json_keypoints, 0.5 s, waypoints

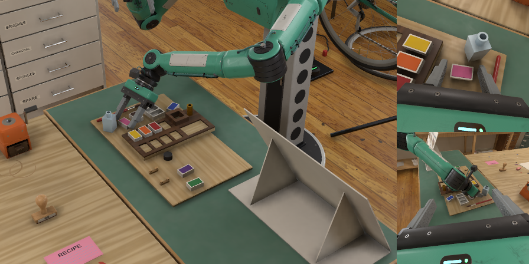R 527 -126 1075, 42 86 -31, 91 -37 19, 110. L 738 89 835, 71 8 -70, 10 -99 0, 60. Camera 1593 1439 1975, -52 -61 -60, -76 65 0
{"right": {"points": [477.5, -228.5, 1112.4, 468.5, -101.7, 1062.7, 586.5, -150.0, 1088.0]}, "left": {"points": [652.9, 79.5, 918.3, 742.5, 48.8, 834.5, 734.3, 128.3, 834.7]}}

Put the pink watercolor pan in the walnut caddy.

{"right": {"points": [477.5, -228.6, 1112.4, 468.5, -101.8, 1062.6, 586.4, -150.1, 1088.0]}, "left": {"points": [653.7, 79.0, 918.2, 741.9, 62.3, 834.5, 736.6, 114.0, 834.6]}}
